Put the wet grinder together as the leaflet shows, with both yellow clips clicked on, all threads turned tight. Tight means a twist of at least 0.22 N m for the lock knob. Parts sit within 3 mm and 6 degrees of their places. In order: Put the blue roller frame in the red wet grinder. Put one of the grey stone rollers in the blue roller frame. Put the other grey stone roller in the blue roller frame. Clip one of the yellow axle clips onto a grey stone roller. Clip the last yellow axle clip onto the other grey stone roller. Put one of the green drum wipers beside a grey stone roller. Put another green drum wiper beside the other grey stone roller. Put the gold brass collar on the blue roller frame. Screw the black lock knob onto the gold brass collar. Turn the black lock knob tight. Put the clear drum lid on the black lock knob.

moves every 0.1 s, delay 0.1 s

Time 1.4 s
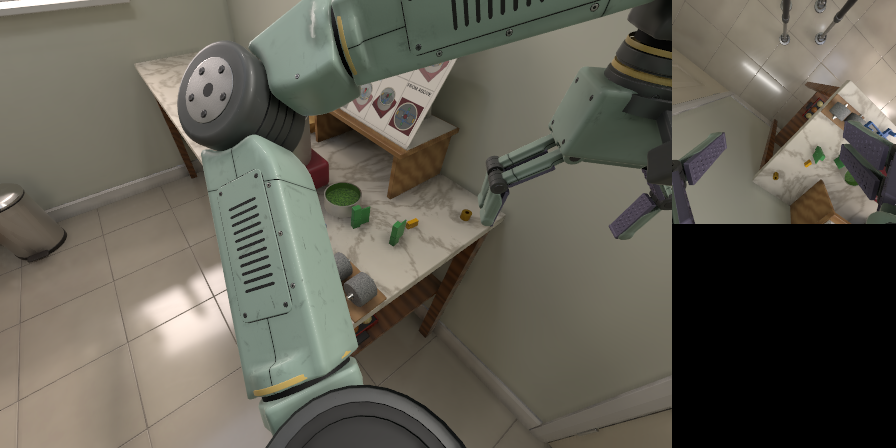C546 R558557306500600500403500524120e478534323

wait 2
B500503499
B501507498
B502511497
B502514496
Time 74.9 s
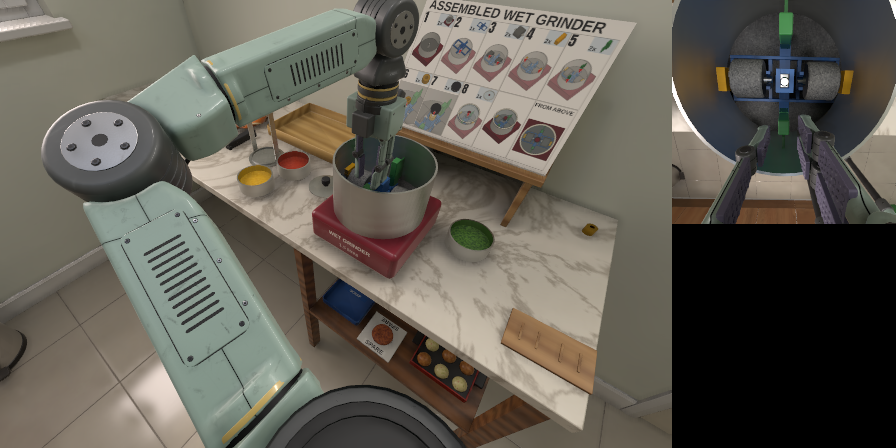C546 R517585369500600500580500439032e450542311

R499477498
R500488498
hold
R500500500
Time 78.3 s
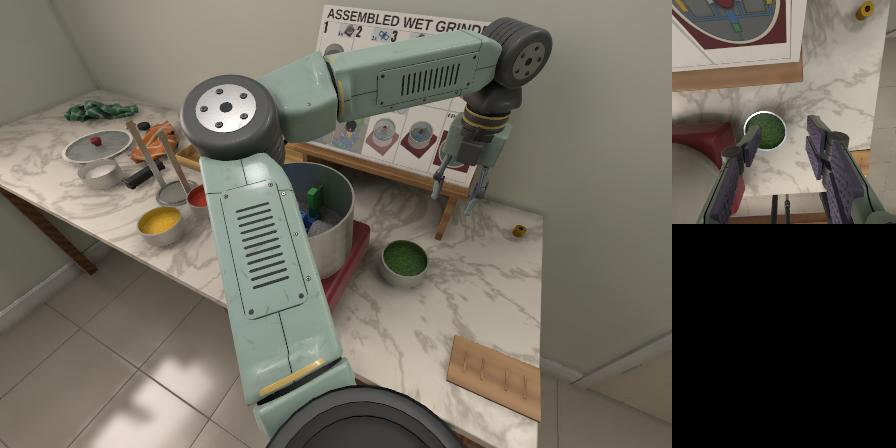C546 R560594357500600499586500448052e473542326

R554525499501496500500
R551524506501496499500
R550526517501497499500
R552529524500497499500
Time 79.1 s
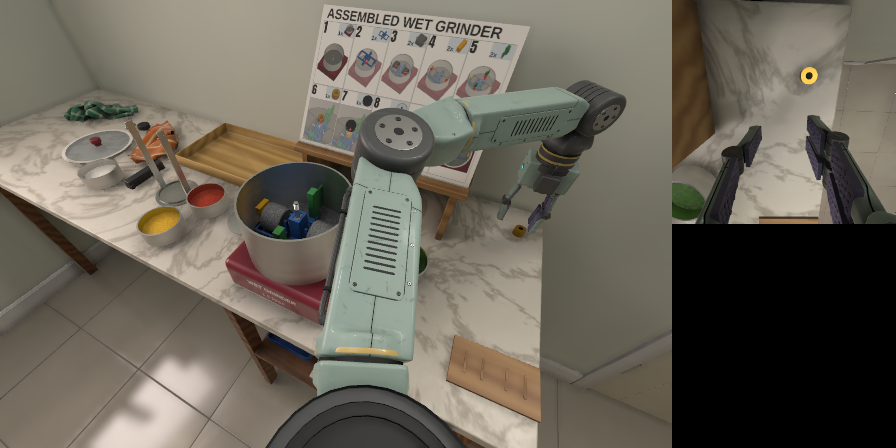C546 R605617368499600499591500458052e518555335

R534521525501498499500
R523514517
R511506510
hold
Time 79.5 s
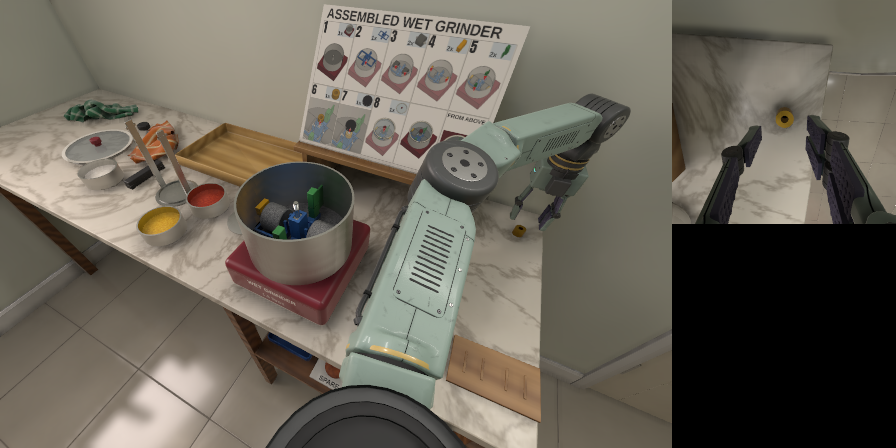C546 R618625377500600499592500460052e540564331

hold
hold
hold
hold
R500507501500500500490
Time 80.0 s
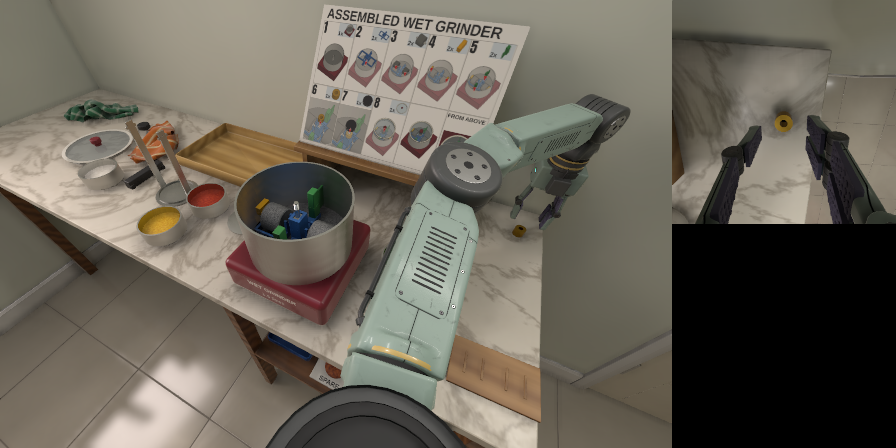C546 R618625377500600500592500460052e541565330

R500514501
R500519500
R500520500
R500517500
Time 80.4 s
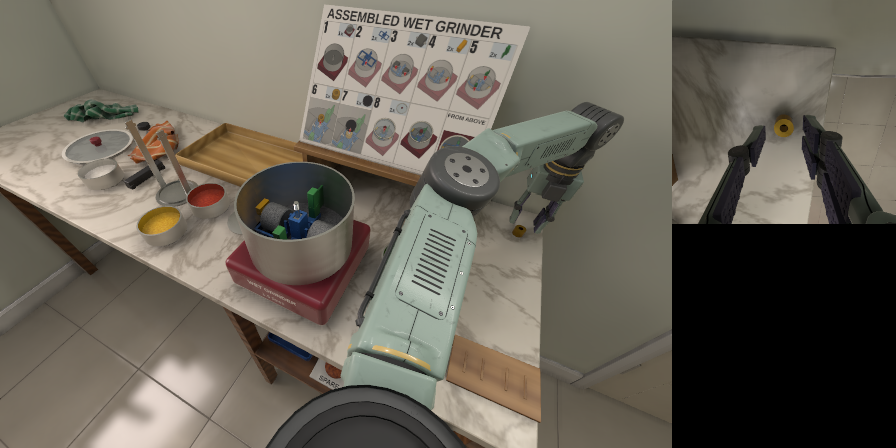C546 R618630377500600500592500460042e541567331

R500514500
hold
R500502500
hold
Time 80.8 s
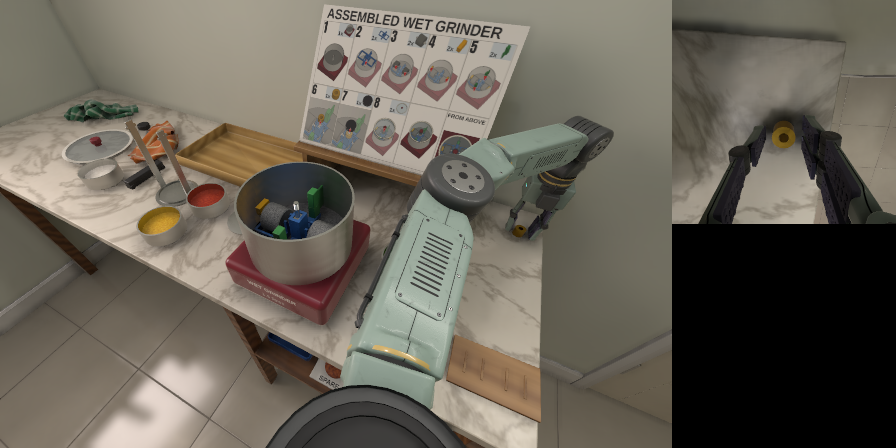C546 R618635377500600500592500460042e541570331

hold
R500500500500500500460
R500500500500500500460
R500500500500500500460
hold
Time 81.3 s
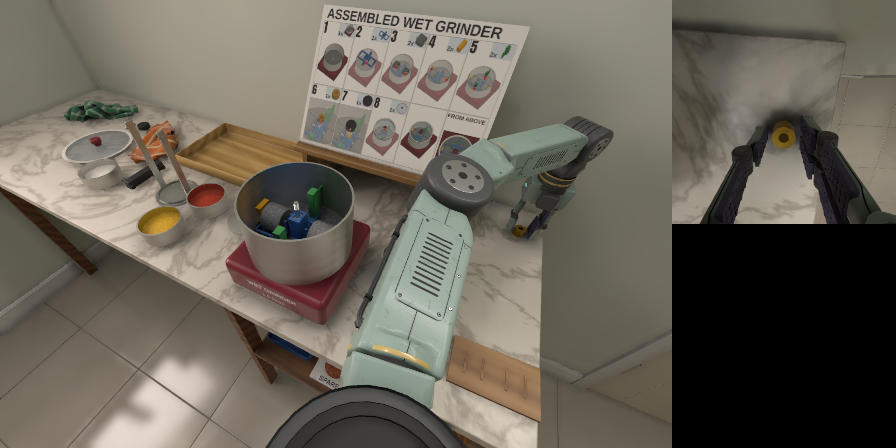C546 R618635377500600500592500460035e540570331

hold
hold
hold
hold
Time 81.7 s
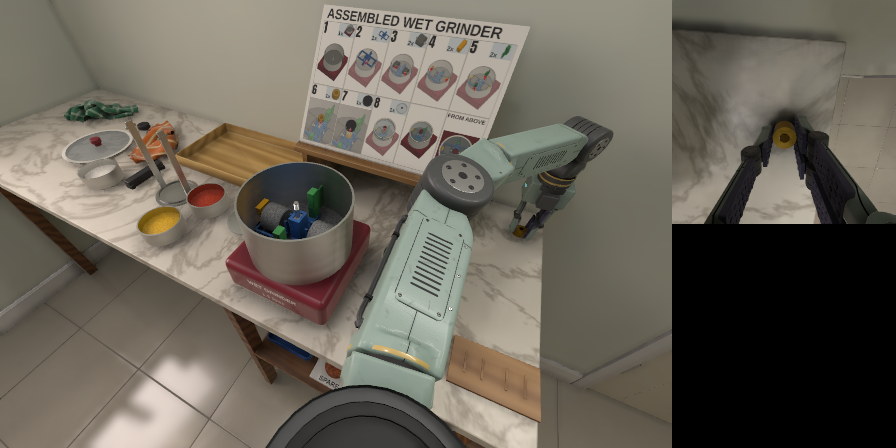C546 R618635377500600500592500460024e540570331

R499493500
R498482499
R490470495500498500500
R479461488500496500500
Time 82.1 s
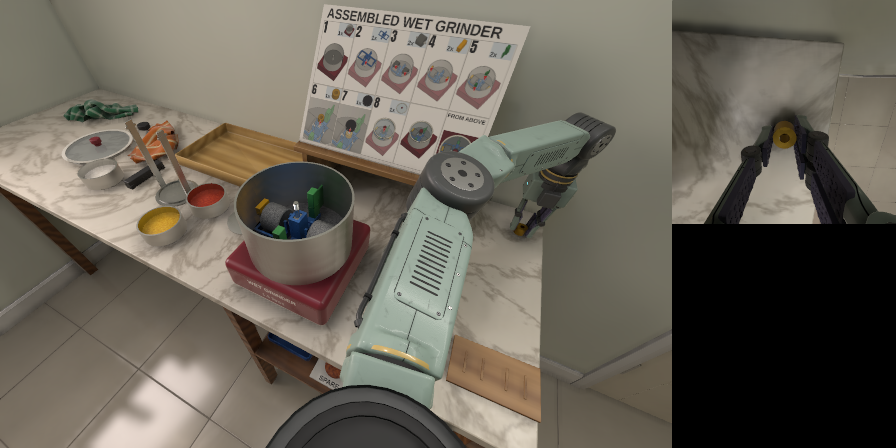C546 R618632377500600500592500460024e540568331

R467458481500491500500
R458459475499485500500
R452462473499481500500
R448464472499480501500
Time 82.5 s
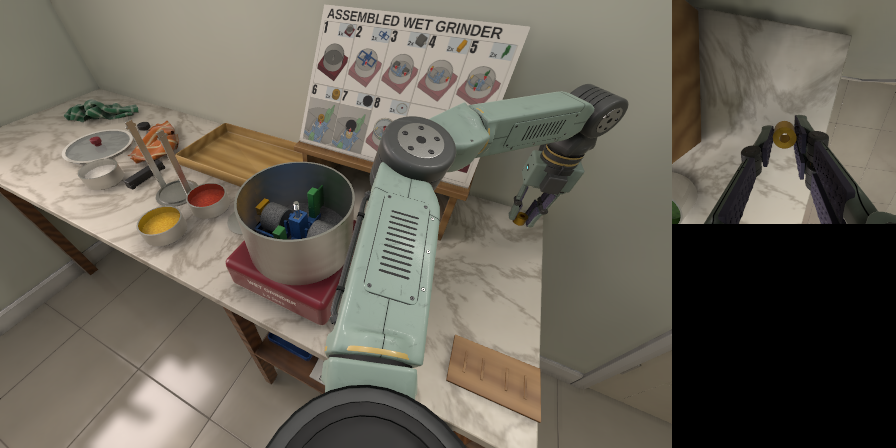C546 R606616370501600501596500472024e522556334

R447468473499481501500e444475495
R451472478498484501500e449490495
R451474483498485500500e451493493
R448475487499486500500e450489488
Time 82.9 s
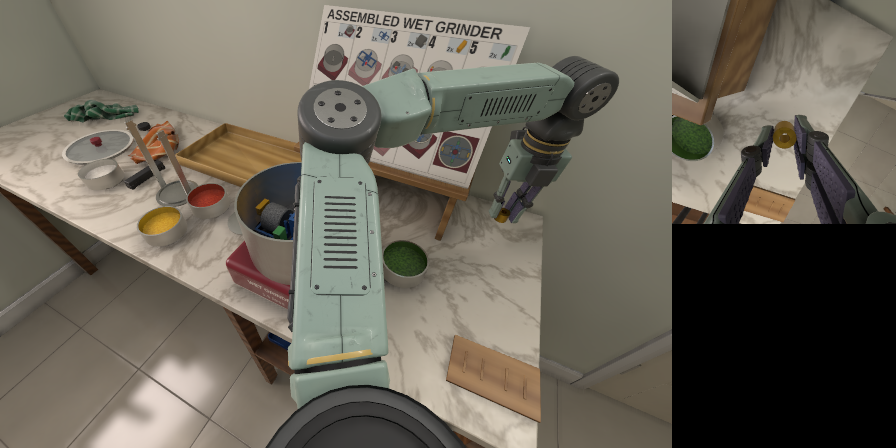C546 R585603360500600501600500497024e498546333

R446475490499486501500e451486484
R448477492499487501500e455490483
R447478494499487501500e455502485
R442477496499487500500e452504481
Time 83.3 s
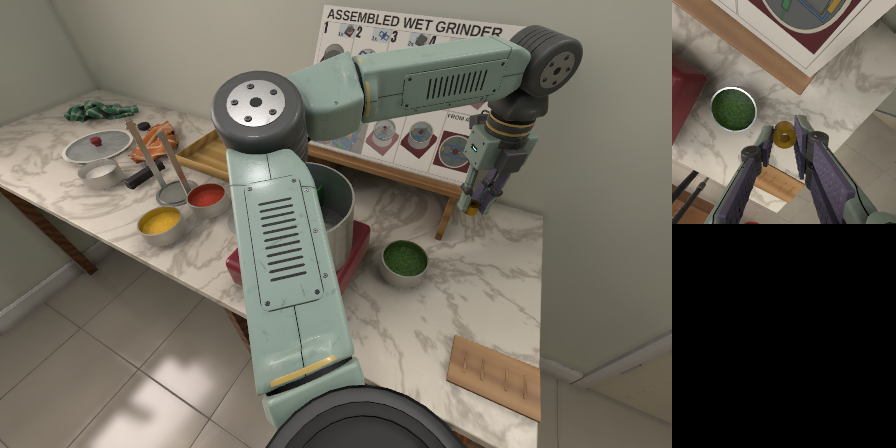C546 R564593355500600501599499517024e478542327

R436475497499486500500e450499474
R436475497499487501500e453494469
R436477497499487501500e457494467
R438480497499488501500e461496467
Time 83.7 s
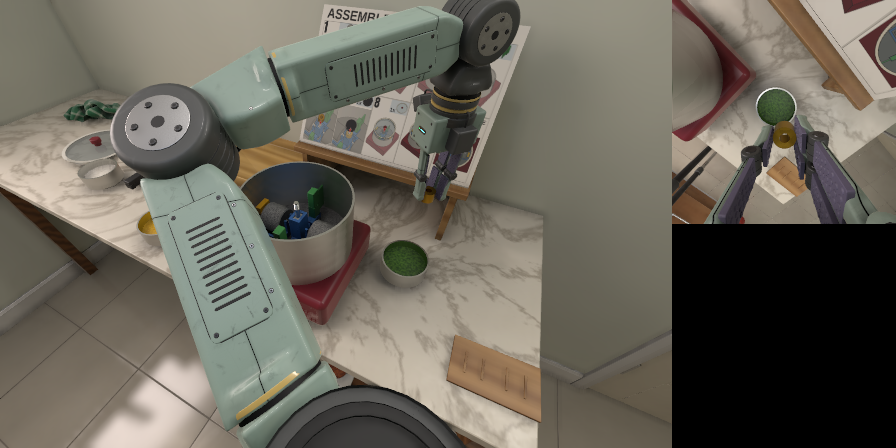C546 R539583354501600501594499535024e458542317

R441484498500489501500e465499468
R445488499500490500500e470495466
R446494499499490500500e472497465
R446500499499490500500
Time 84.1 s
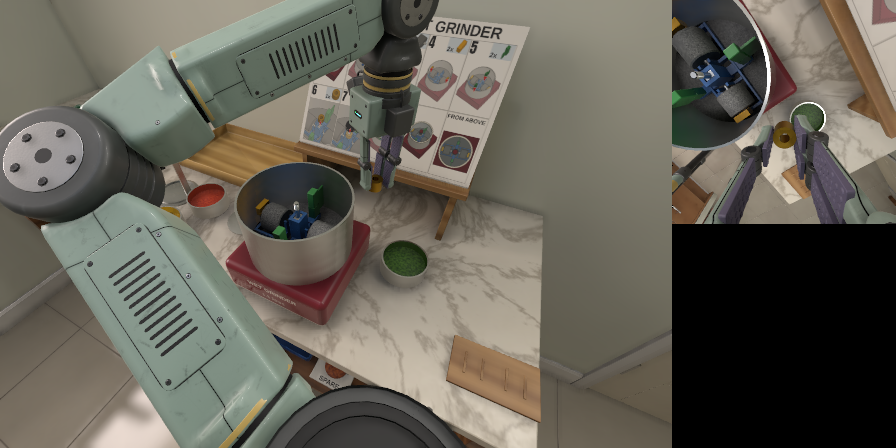C546 R515576353500600501587499550024e443541303

R445506499500491501500
R447509499500492501500
R454510499500493501500
R465508500
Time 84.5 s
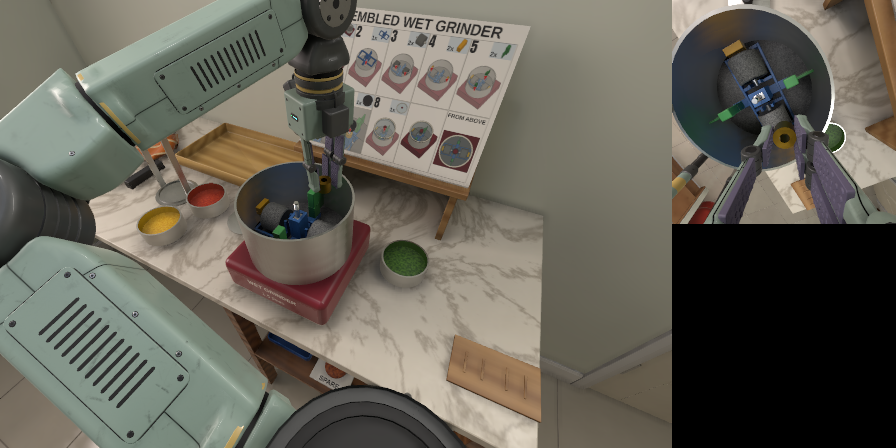C546 R492578352500600500580500560024e432543290

R480505500
R492502500500500500500
R498500500
hold
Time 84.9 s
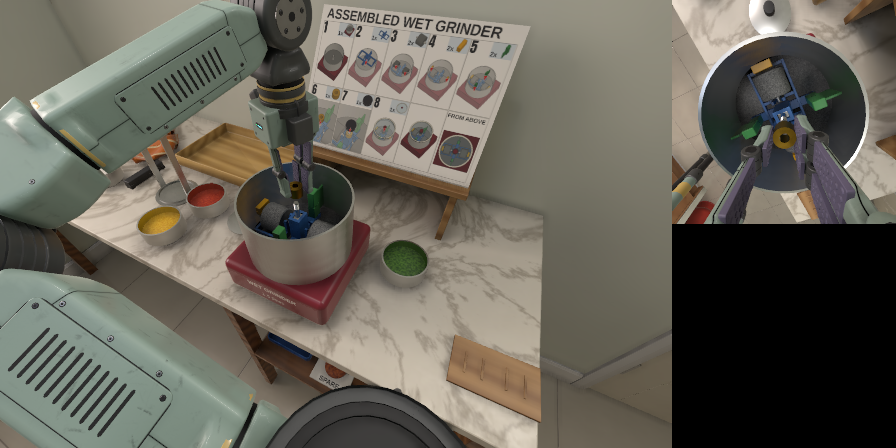C546 R482580352500600500577500563024e428546284

hold
R499508500
R499515500
R499519500
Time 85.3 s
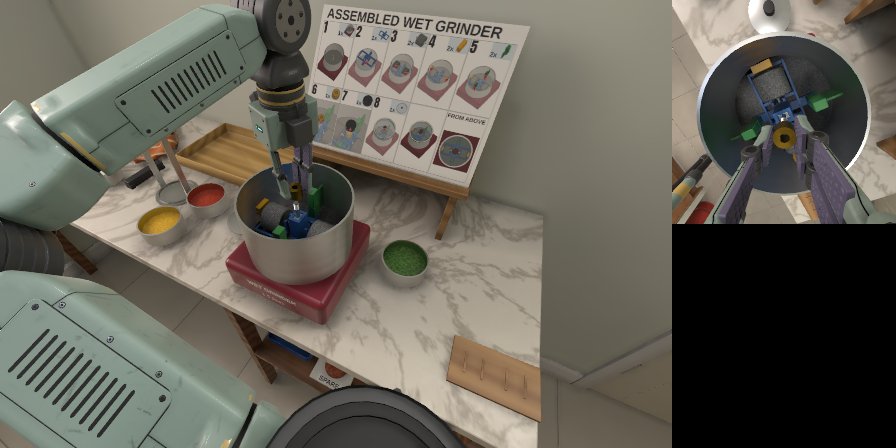C546 R482582352500600500577500563024e428546284

R500517500
R500516500
R500515500
R500515500
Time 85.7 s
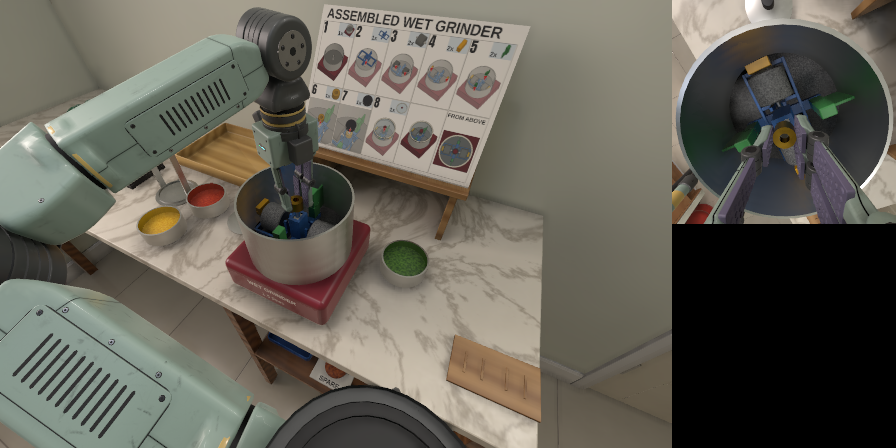C546 R482589352500600500577500563024e426549284

R500514500
R500508500
hold
hold
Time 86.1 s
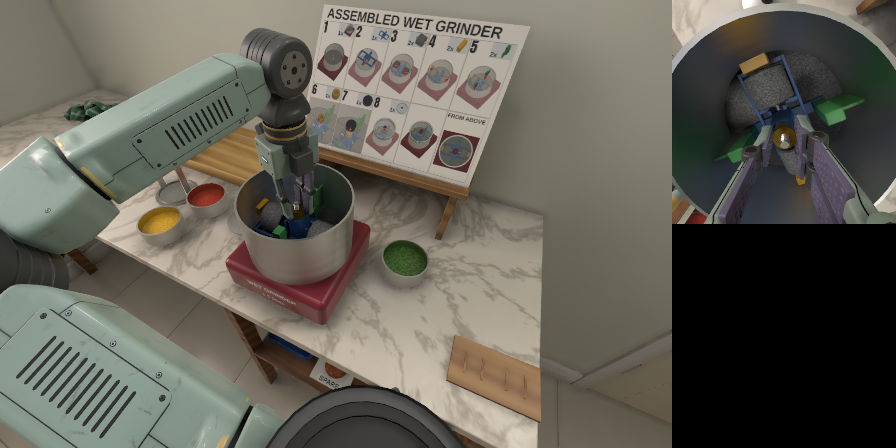C546 R482594352500600500577500563024e426552284

R500500500500500500522
hold
hold
hold
hold
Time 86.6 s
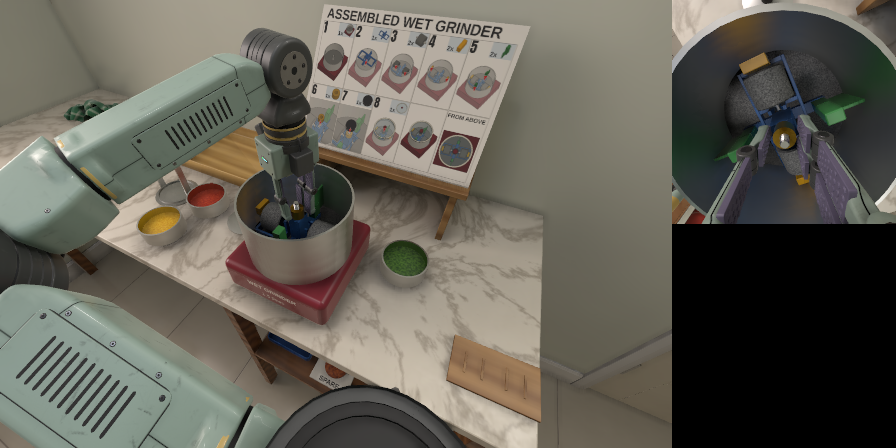C546 R482594352500600500577500563031e425552284

hold
R500495500
R500484500
R500471500
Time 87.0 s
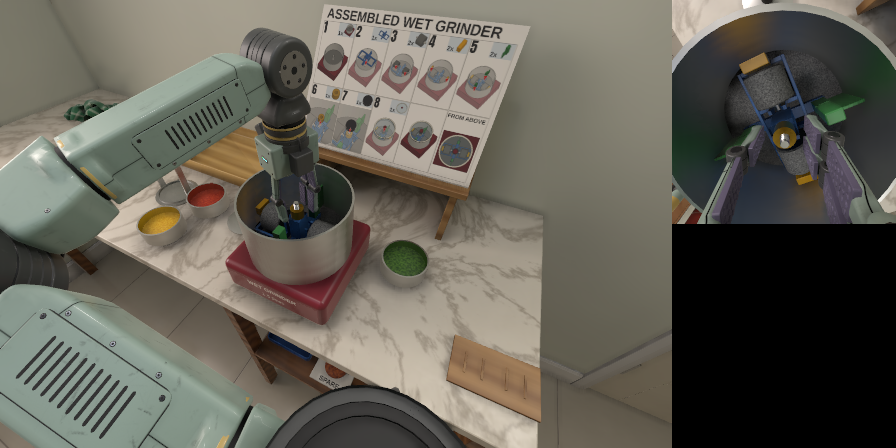C546 R482593352500600500577500563046e426552284

R500461500e507484503
R500460500
R500467500
R500480500
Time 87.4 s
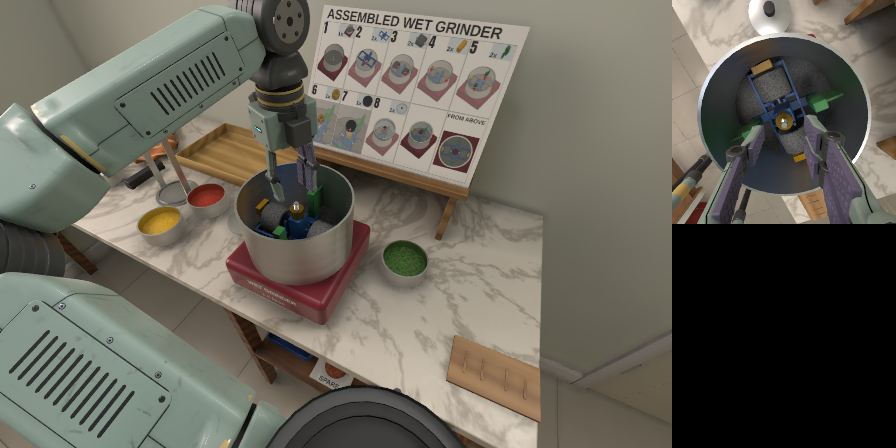C546 R482579352500600500577500563046e428546284

R500491500
hold
hold
hold
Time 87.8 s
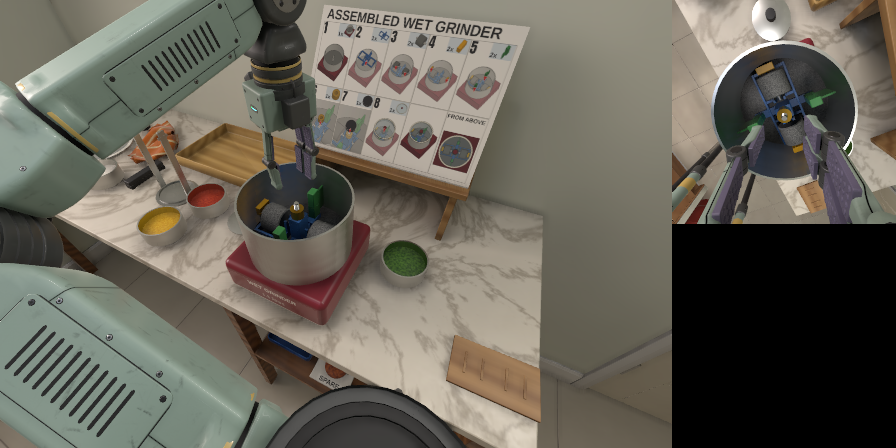C546 R482574352500600500577500563046e429543285

B500501500
B500503501
R500500500 B501507501
B503512502
B504516503
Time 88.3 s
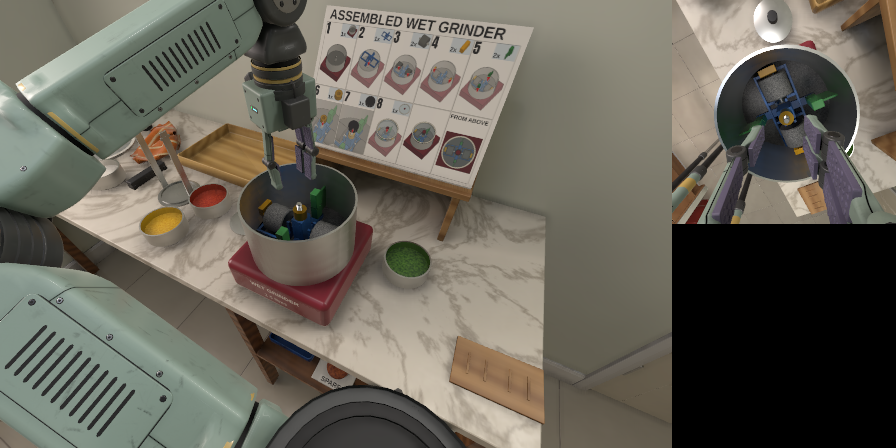C546 R482574352500600500577500563046e430543285

B505520504
B506523504
B506527504
B507530505
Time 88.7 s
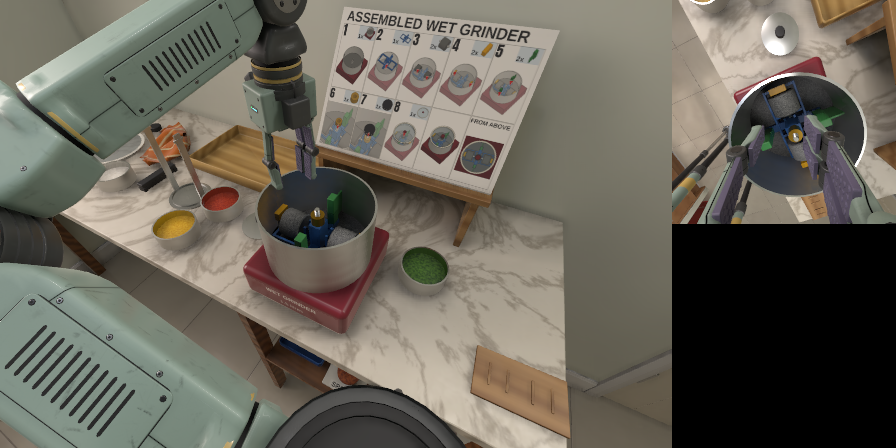C546 R482574352500600500577500563046e431543284

B508534505
B509536506
B509539506
B509540507
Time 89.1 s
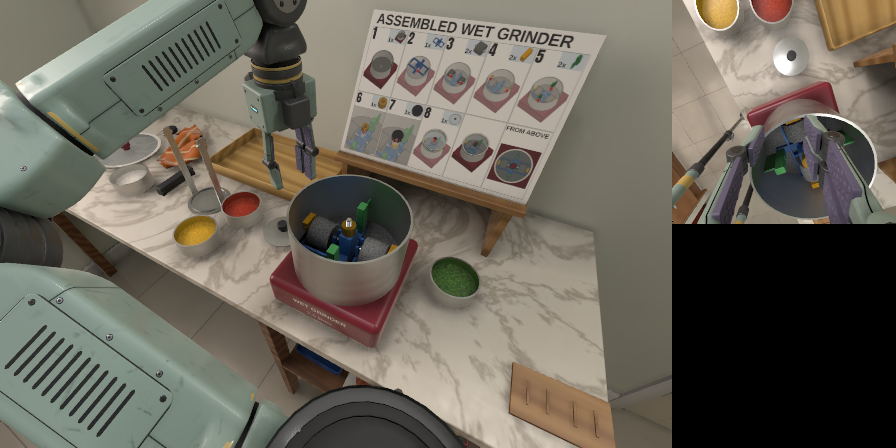C546 R482574352500600500577500563046e431543284

B510542507
B511545508
B511545508
B511546508
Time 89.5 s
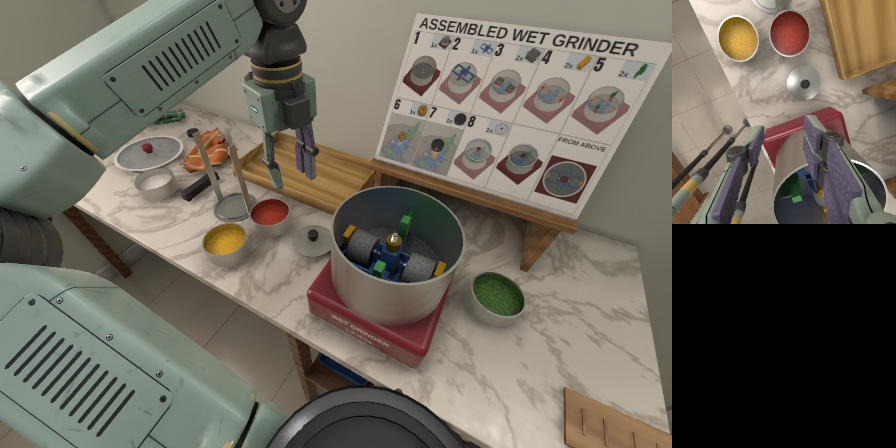C546 R482574352500600500577500563046e432543284

B511546508
B510546508
B510546508
B511547507
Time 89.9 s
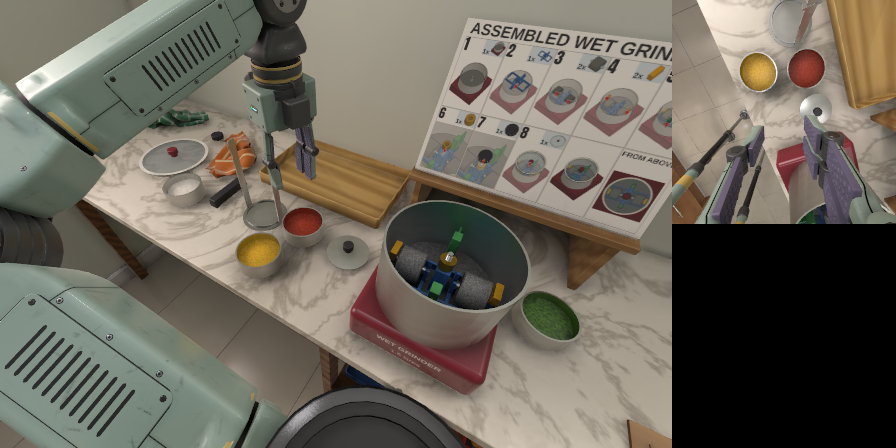C546 R482574352500600500577500563046e432543284

B511546507
B511544507
B510542508
B509540507
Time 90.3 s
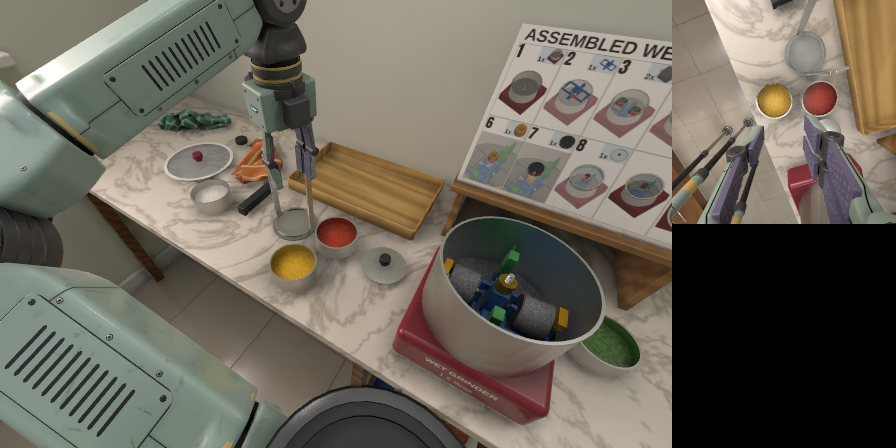C546 R482574352500600500577500563046e431543284

B509538507
B509536506
B508533505
B507529505
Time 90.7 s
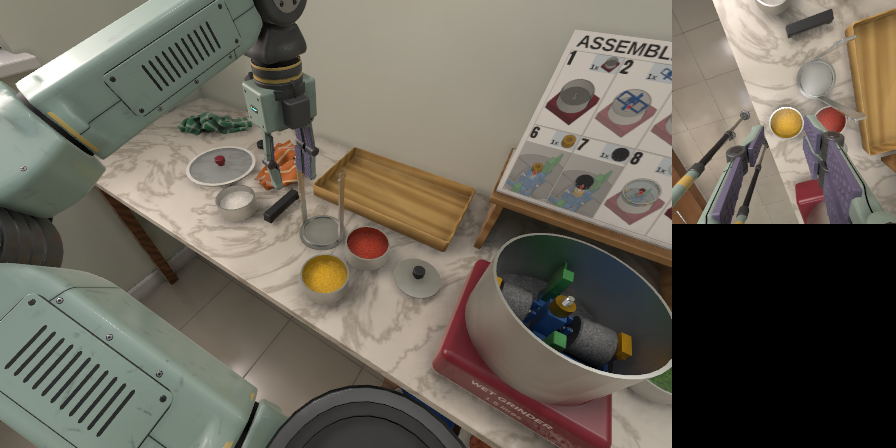C546 R482574352500600500577500563046e431543284

B506526504
B505523504
B504519503
B504515503
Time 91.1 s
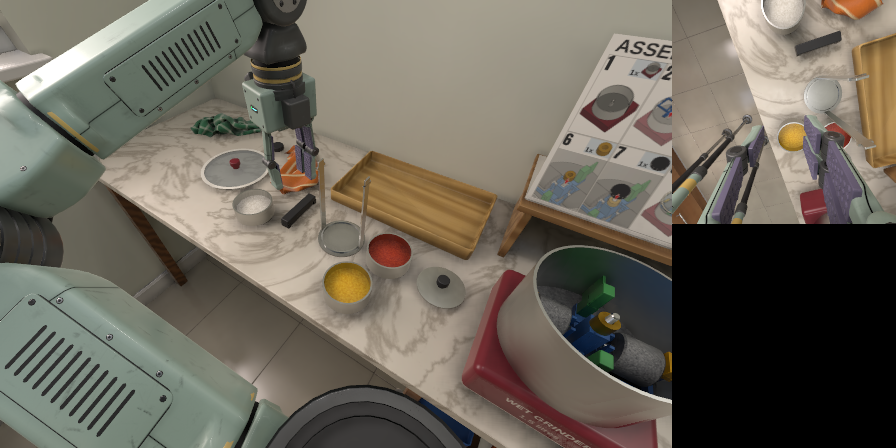C546 R482574352500600500577500563046e431543284

B503511502
B502507501
hold
B504504501
